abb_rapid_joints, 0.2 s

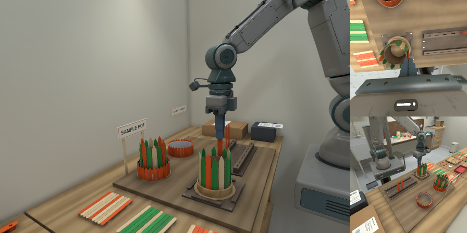R joints -6 14 39 118 -12 51 45, 370 264 176, 0 0 -100, 12 -99 0, 1. Torso joints 479. Camera 110 801 363, 61 -76 -21, -78 -62 -4
MoveAbsJ [-5.9,14.5,39.4,118.1,-12.0,51.3,45.2], vmax, fine, tool0;
g_MoveTo 0.9;
Set_torso [479.4];

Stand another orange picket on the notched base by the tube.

MoveAbsJ [-6.3,15.1,39.1,118.6,-12.6,50.3,45.8], vmax, fine, tool0;
g_MoveTo 0.0;
